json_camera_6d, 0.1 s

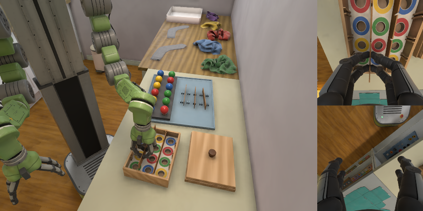R -405 258 659, 0 74 68, 77 -43 48, 126, tips 18 -74 147, 18 74 147, -18 74 147, -18 -74 147. L -60 192 806, -2 78 62, 96 19 -20, 0, tips 19 6 145, 18 -6 146, -18 -6 145, -18 6 146. Base. Camera 784, 0 -74 -67
{"right": {"position": [-0.405, 0.258, 0.659], "rotation": [-0.643, -0.519, 0.563, 0.766, -0.433, 0.475], "gripper": 0.126, "thumb": [0.018, -0.074, 0.147], "index": [0.018, 0.074, 0.147], "middle": [-0.018, 0.074, 0.147], "ring": [-0.018, -0.074, 0.147]}, "left": {"position": [-0.060, 0.192, 0.806], "rotation": [0.269, -0.596, 0.757, 0.963, 0.186, -0.196], "gripper": 0.000, "thumb": [0.019, 0.006, 0.145], "index": [0.018, -0.006, 0.146], "middle": [-0.018, -0.006, 0.145], "ring": [-0.018, 0.006, 0.146]}, "base": [0.000, 0.000, 0.000]}

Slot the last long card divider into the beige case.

{"right": {"position": [-0.405, 0.258, 0.659], "rotation": [-0.643, -0.518, 0.564, 0.766, -0.432, 0.476], "gripper": 0.126, "thumb": [0.018, -0.074, 0.147], "index": [0.018, 0.074, 0.147], "middle": [-0.018, 0.074, 0.147], "ring": [-0.018, -0.074, 0.147]}, "left": {"position": [-0.060, 0.196, 0.811], "rotation": [0.270, -0.612, 0.744, 0.963, 0.184, -0.198], "gripper": 0.000, "thumb": [0.019, -0.025, 0.124], "index": [0.018, 0.037, 0.110], "middle": [-0.018, 0.035, 0.111], "ring": [-0.018, -0.036, 0.112]}, "base": [0.000, 0.000, 0.000]}
